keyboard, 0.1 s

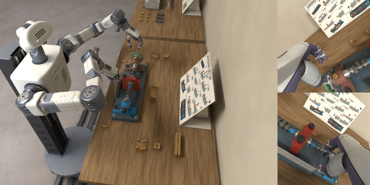R -154 956 989, 6 99 10, 99 -5 -9, 20, tips 15 29 125, 23 64 125, 6 64 125, -10 40 66, -21 39 60. L -29 882 1231, 0 100 -1, -99 0 14, 38, tips 15 -20 125, 24 -73 125, 6 -73 125, -10 -40 66, -21 -39 59. Base. Camera 1145, 0 74 68, 100 0 0

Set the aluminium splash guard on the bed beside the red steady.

R> a5 r6 s16
